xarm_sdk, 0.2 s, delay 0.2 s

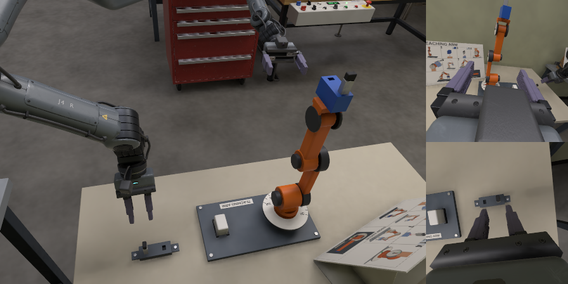R 377 -352 856, 35 -28 -89, -61 -79 1, 37. L 466 181 1086, 68 -73 0, -73 -68 0, 94. Base. Camera 748 -575 1558, -40 57 -72, 79 61 5
right.set_servo_cartesian([377.2, -352.3, 855.7, 179.5, -26.8, -37.4])
right.set_gripper_position(334)
left.set_servo_cartesian([466.4, 181.5, 1085.5, -32.6, -89.9, 165.5])
left.set_gripper_position(850)
base.move(0.0, 0.0, 0.0)

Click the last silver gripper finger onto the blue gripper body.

right.set_servo_cartesian([386.6, -365.7, 815.2, 180.0, -27.1, -39.0])
left.set_servo_cartesian([466.5, 181.4, 1085.4, -23.3, -89.9, 156.1])
